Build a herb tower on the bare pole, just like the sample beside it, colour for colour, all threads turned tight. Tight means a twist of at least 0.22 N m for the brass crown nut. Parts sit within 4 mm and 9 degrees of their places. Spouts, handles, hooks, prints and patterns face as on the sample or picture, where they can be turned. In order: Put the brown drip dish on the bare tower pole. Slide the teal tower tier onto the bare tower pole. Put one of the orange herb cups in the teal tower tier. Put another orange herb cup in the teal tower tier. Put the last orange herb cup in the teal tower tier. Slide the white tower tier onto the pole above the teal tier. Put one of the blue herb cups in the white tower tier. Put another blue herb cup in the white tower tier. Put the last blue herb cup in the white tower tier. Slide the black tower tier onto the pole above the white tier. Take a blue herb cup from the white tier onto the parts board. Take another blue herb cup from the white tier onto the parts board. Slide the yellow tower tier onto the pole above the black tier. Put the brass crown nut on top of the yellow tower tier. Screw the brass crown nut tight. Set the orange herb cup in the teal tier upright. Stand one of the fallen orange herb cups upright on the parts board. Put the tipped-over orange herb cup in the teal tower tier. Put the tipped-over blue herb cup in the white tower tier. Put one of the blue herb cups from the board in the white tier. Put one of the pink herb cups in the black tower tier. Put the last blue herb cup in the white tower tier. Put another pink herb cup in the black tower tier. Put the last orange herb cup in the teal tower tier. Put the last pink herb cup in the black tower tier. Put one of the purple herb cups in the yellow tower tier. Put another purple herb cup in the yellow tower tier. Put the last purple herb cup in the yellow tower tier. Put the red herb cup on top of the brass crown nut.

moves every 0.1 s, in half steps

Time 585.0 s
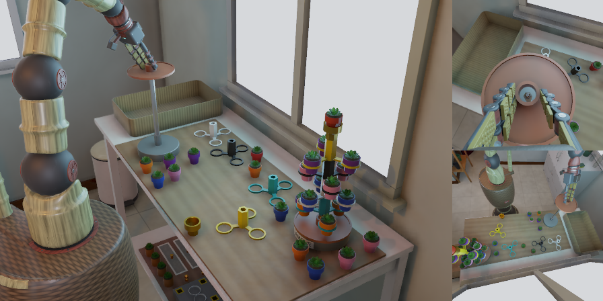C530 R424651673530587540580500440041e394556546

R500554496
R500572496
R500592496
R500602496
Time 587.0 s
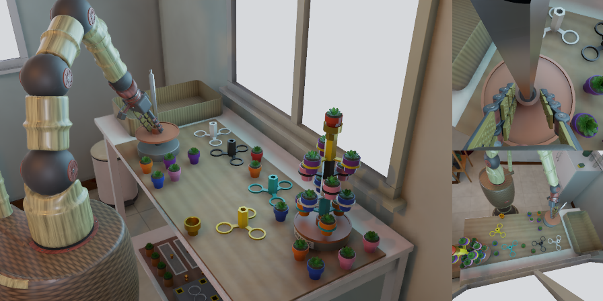C530 R424715673530587540580500440041e396580571

R498508496
R498508496
R500508496
R501506497
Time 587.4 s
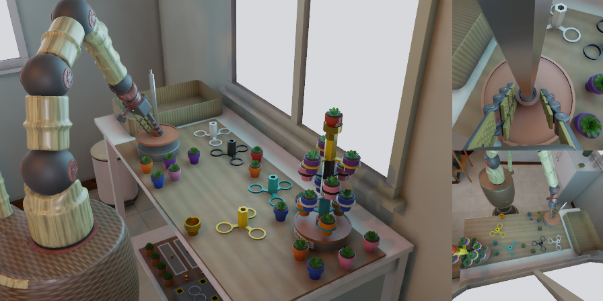C530 R423717673530587540580500440041e396582572

R501506497
R500506496
R500508496
R499508498
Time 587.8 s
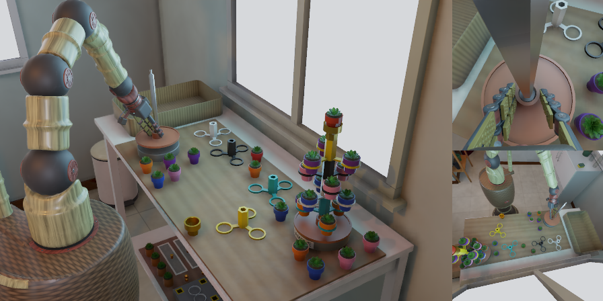C530 R424720673530587540580500440041e396583573

R499508498
R498508496
R500508496
R500506496
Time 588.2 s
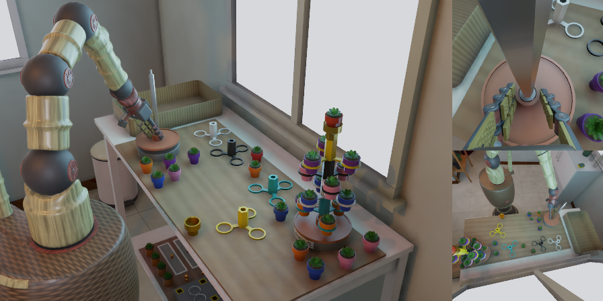C530 R423722673530587540580500440041e396585574

R501506497
R501508497
R501508497
R500508496
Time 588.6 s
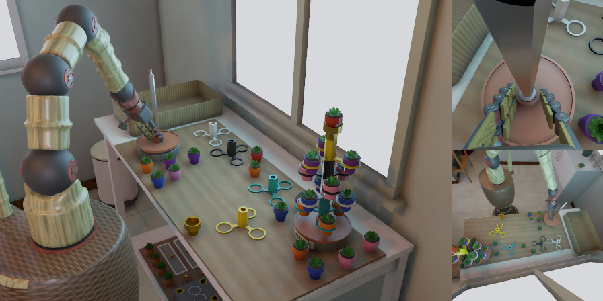C530 R424725674530587540580500440041e397587575

R500508496
R500508496
R500506496
Re500500527
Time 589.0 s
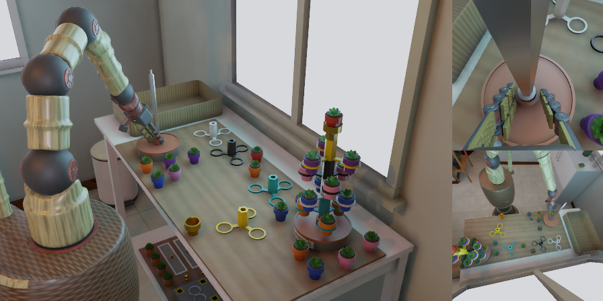C530 R424727673530587540580500440041e397589575

R499498498
hold
hold
R500498496500500500515
hold
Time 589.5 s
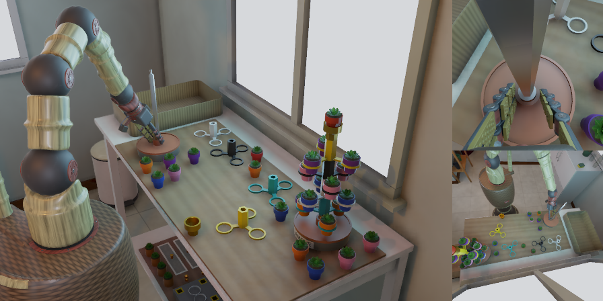C530 R423727673530587540580500440041e397589576

hold
hold
hold
hold
